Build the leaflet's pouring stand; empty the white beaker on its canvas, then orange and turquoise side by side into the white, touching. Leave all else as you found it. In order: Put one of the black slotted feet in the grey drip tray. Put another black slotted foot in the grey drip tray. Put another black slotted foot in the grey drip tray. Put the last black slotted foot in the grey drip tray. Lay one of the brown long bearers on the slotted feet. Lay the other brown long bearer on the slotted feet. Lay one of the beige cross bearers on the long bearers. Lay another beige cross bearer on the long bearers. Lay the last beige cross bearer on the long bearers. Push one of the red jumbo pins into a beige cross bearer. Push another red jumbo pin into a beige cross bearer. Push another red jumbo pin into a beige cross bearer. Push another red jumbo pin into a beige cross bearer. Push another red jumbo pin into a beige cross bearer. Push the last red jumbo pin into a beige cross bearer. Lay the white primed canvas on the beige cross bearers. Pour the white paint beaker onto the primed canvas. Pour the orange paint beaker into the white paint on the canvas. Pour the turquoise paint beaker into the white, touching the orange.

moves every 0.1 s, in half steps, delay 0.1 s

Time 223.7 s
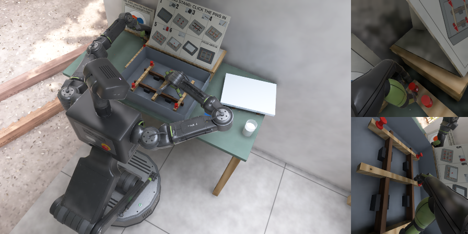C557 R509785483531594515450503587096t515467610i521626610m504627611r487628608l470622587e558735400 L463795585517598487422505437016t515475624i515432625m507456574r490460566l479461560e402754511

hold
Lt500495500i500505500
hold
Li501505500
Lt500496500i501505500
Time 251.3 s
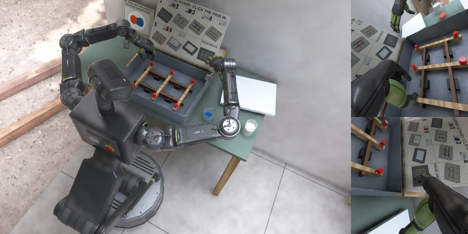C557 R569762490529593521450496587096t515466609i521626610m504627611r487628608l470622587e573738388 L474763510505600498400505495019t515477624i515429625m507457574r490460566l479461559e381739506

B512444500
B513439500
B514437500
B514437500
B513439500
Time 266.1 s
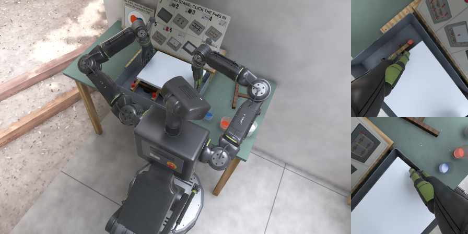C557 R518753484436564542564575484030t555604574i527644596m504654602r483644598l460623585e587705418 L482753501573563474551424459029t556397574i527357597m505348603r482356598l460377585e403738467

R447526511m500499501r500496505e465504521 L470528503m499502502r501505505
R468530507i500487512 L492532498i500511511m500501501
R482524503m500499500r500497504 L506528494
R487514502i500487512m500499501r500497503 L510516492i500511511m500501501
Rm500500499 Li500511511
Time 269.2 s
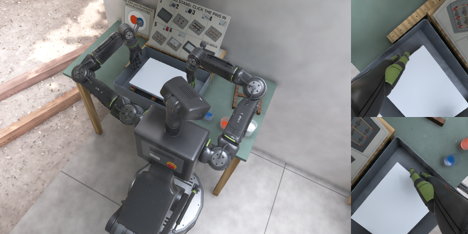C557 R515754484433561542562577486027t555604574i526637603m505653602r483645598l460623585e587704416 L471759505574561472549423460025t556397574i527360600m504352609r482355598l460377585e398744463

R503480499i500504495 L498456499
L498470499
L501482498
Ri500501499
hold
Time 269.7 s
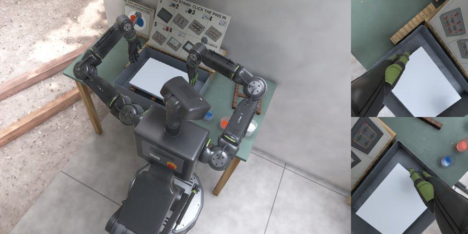C557 R515750484433561542562577486030t555604574i526643597m505653602r483645598l460623585e587703416 L470751505574561472549422460028t556397574i527357597m504350606r483355598l460377585e400741465

hold
hold
hold
R504498498 L504498498
R506498497
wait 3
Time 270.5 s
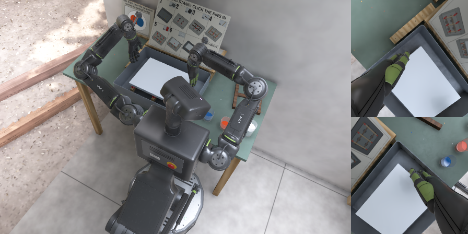C557 R516750483433561542562577486030t555604574i526643596m505653602r483645598l460623585e588703416 L471751505574561472548422460028t556397574i527357597m504349606r483355598l460377585e400741465

B500502500
B498508500
B495518500
B491529500
B488539501
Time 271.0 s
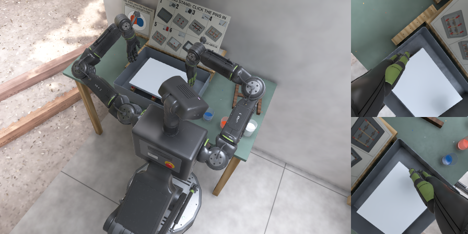C557 R510750485433561542561578486030t555604574i526643596m505653602r483645598l460623585e580703417 L465751506574561472549423460028t556397574i527357597m504349606r483355598l460377585e393741466

B486547501
B485552501
B484556501
B484557501
Lm500500499 B484556500
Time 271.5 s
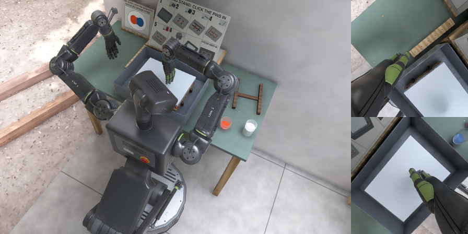C557 R476750491433561542562577486030t555604574i526643596m505653602r483645598l460623585e551703423 L431751513575561473549422460028t556397574i527357597m504349606r483355598l460377585e364741471

B485553500
Lm500500499 B486548501
Lm500495494 B489540501
B491532501
B494522500
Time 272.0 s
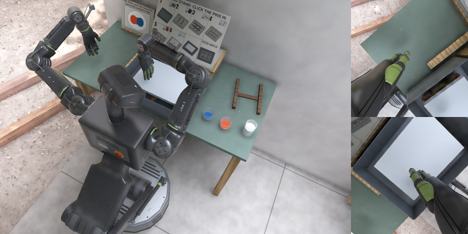C557 R455750495433561542562577486030t555604574i526643596m505653602r483645598l460623585e527703428 L409751516575561473549422460028t556397574i527357597m504350607r483355598l460377585e339741476

B497511500
hold
hold
hold
hold
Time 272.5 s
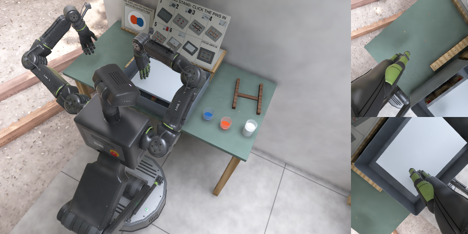C557 R453750496433561542562577486030t555604574i526643596m505653602r483645598l460623585e525703428 L407751517574561473549423460028t556397574i527357597m504350606r483355598l460377585e336741477

hold
hold
hold
hold
hold
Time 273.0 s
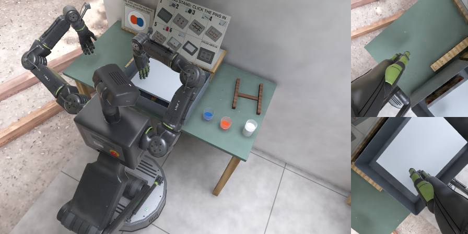C557 R453750496433561542562577486030t555604574i526643596m505653602r483645598l460623585e524703429 L407751517574561473549422460028t556397574i527357597m504350606r483355598l460377585e336741477

hold
Rt504498501i500498503m500500501
Rt519480512i499490511m500493507r500489510l500498502
Rt521451531i498476521m501480516r502445523l503474517
Rt497424544i498468523m502468518r506406499l512434512
Rt453411538i499477514m502470513r507415457l517423480
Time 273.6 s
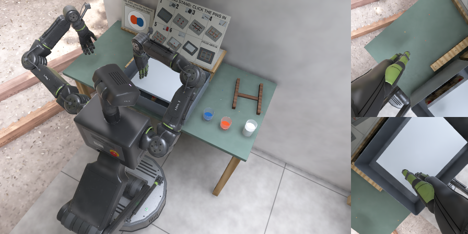C557 R452750496433561542562577486046t577572595i525627613m505639614r484607619l462606598e524703429 L407751517575561473549422460028t556397574i527357597m504350606r483355598l460377585e336741477

Rt441431519m501478508r504455448l513448460
Rt457461502i499494502m500485503l509484465
Rt486484497m500491502l504499485
Rt493497499i500498501m500494501r500500497l501500494
R509498493t496507500i500492500m500487500
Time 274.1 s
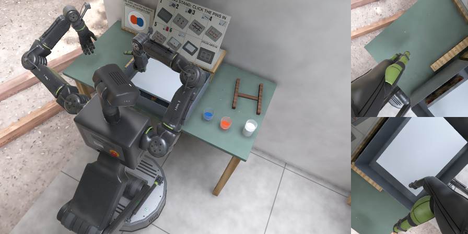C557 R452750496433561542562577486096t518489624i523602626m506606625r490540567l479539561e524703429 L407751517575561473549422460028t556397574i527357597m504350606r483355598l460377585e336741477

R521498487504498498500t497510501
R542498476506498494500t499504501i500499500m500498500r500500499
R560498468507496492500t500506501i500498500m500498500r500500497l500500498
R575498458510496492500t500502500i500499500r500501500l500501500
R588498452511494490500t500506500i500496500m500495500r500501498l500501499e567500433
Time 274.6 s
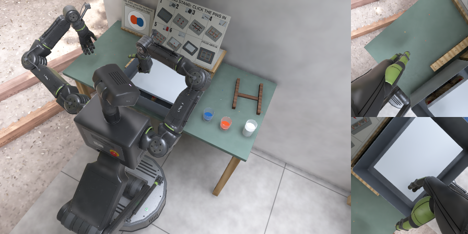C557 R462750491435562543565575491082t515499625i523595626m506597625r490540565l479539558e535703420 L407751517575561473549422460028t556397574i527357597m504350606r483355598l460377585e336741477

R595498449511494490500r500500497l501501498e570504425
R596498447511494490500t500497499i501502499m500499500r500500501l500500501e569514422
R596498447512494488500t500497499i501501499m500501500l500500501e565522420
R595498449512494488500r500500502e563528416
R597498450512494488500r500500501l501499501e558534413
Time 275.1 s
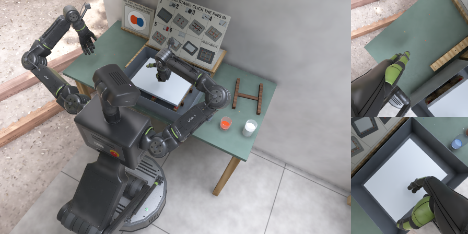C557 R488750477438563546573569503080t515500624i524594625m506594625r490540565l478540559e554708398 L407751517575561473549422460028t556397574i527357597m504350606r483355598l460377585e336741477

R597498450512494488500e553542410
R595500449512494488500e548552410
R595498449512494488500e542558409
R597498450511494490500e535564409
R597498450511494490500e526570411
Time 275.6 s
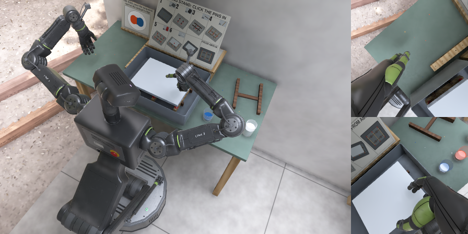C557 R514750464442564550579560514080t515499624i524594625m506594625r490540566l479539560e566722374 L407751517575561473549422460028t556397574i527357597m504349606r483355598l460377585e336741477

R595500449512494488500e518574413 Lm500501500
R595500449512494488500e509574417
R597498450512494488500 Lm500496495
R597498450512494488500
R594500451512494488500
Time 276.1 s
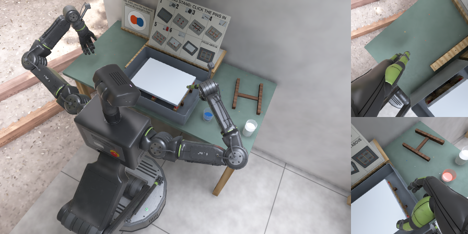C557 R540750450446564554583550525080t515499624i524594625m506594625r490540566l479539560e568743352 L407751517575561473549422460028t556397574i527357597m504351608r483355598l460377585e336741477

R596500452512494488500
R596498452512494488500
R596498452512494488500 Lm500501500
R594498451512494488500
R596500452512494488500e483544474
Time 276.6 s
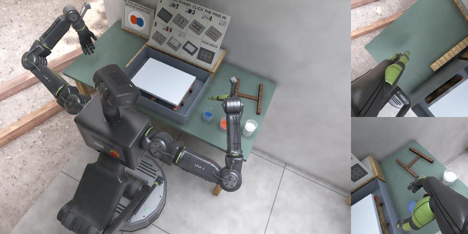C557 R566750437449564558586538535080t515499624i524594625m506594625r490540566l479539560e563759339 L407751517575561473549422460027t556397574i527357597m504351608r483355598l460377585e336741477

R596502452513494489500e484540479 Lm500494493
R596504452513494489500e487534486
R594510451512494488500
R593514452514494487500
R592522454515494486500 Lm500501500
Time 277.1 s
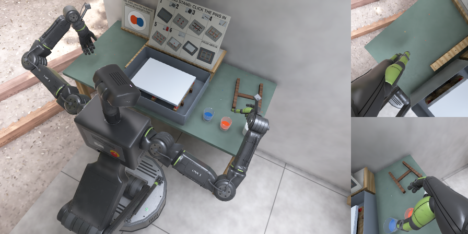C557 R592752423452562562587524543080t515499624i524594625m506594625r490540566l479539560e560767335 L407751517574561473549423460029t556397574i527357597m504349605r483355598l460377585e336741477

R590530453517492487500
R584546456517492487500e493522496
R575562463519492488500e492528498 Lm500494493
R556570472518492490500e490528497
R533572482514494492500e489530496
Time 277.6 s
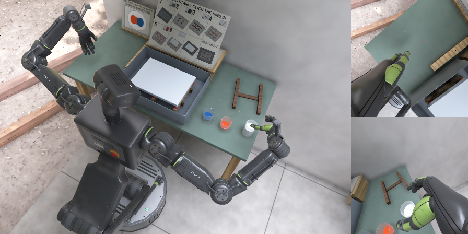C557 R615766411453555569584506553080t515499624i524594625m506594625r490540566l479539560e558773333 L407751517574561473549423460028t556397574i527357597m504350606r483355598l460377585e336741477

R516560493510496494500e489528496 Lm500497496
R505542499506498497500e490522497 Lm500501500
R500522500
Lm500496495
hold
